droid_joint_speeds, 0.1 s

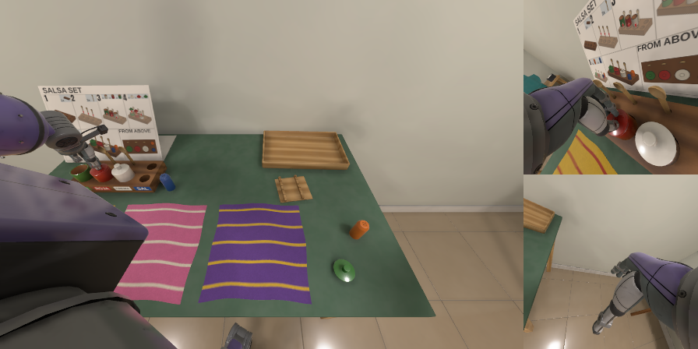R joints 79 90 -41 106 -96 71 -163, 458 -440 313, 0 0 -100, 100 0 0, 96, tips 15 -12 123, 21 106 124, 4 106 125, -13 107 122. L joints 46 105 -70 80 61 -38 90, 246 754 104, -5 6 -100, -17 -98 -5, 7, tips 15 -33 124, 24 -54 125, 7 -57 126, -10 -43 55. Torso joints 469. Base. Head 28 48. Camera 137 37 536, 59 31 -74, 47 -88 0

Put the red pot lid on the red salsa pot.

[0.00, 0.00, 0.00, 0.00, 0.00, 0.00, 0.00, 0.00, 0.000, 0.000, 0.000, 0.000, 0.000, 0.000, 0.000, 0.000, 0.000, 0.000, 0.000, 0.000, -0.01, -0.03, -0.01, -0.03, -0.02, 0.02, 0.02, 1.00, 0.000, 0.000, 0.000, 0.000, 0.000, 0.000, 0.000, 0.000, 0.000, 0.000, 0.000, 0.000, 0.000, 0.000, 0.000, 0.00, 0.00, 0.00]
